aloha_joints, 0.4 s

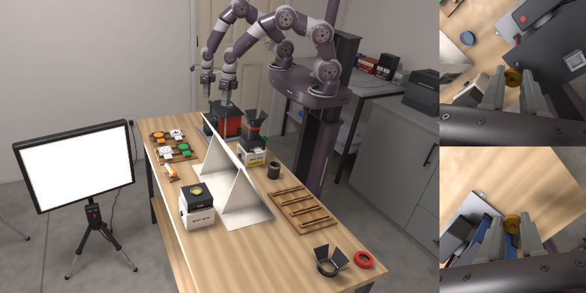R joints 11 43 7 102 0 28 -155, 462 -266 165, -1 0 -100, -58 -81 0, 24. L joints -27 22 37 76 -1 42 160, 457 -6 224, 5 -1 -100, -74 -68 -3, 24. Torso joints 816. Base. Camera 995 1234 810, -33 -78 -53, -93 36 4
[-0.466, 0.390, 0.646, 1.331, -0.026, 0.727, 2.797, 0.26, 0.187, 0.743, 0.122, 1.787, -0.005, 0.495, -2.705, 0.26, 0.816, 0.000, 0.000, 0.000]

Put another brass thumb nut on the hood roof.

[-0.476, 0.425, 0.638, 1.310, 0.000, 0.757, 2.797, 0.01, 0.023, 0.610, 0.120, 1.879, 0.004, 0.534, -2.785, 0.00, 0.816, 0.000, 0.000, 0.000]
